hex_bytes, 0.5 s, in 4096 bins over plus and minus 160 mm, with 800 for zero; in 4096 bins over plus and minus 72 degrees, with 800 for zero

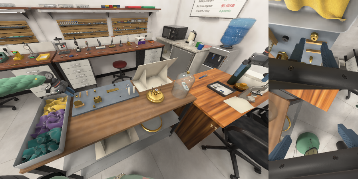R 659 281 431, 0 100 1, 89 0 -47, 110. L -536 540 562, 44 89 13, -29 0 96, 38. Base. Head 4 41. Camera 604, 0 66 75, 100 0 0

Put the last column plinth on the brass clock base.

80680680680080080000080480781C8018017F8A82800800800800800
